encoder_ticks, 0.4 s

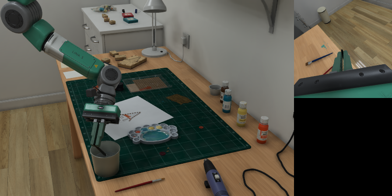R joints 42 -28 -12 86 -60 -72 -64, 61 -179 167, -39 -66 -64, -86 51 0, 5. Torso joints 519. Camera -75 -1116 775, 28 85 -44, 95 -32 -2
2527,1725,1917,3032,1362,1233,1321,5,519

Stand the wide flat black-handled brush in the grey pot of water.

2524,1756,1907,2954,1361,1249,1369,0,519
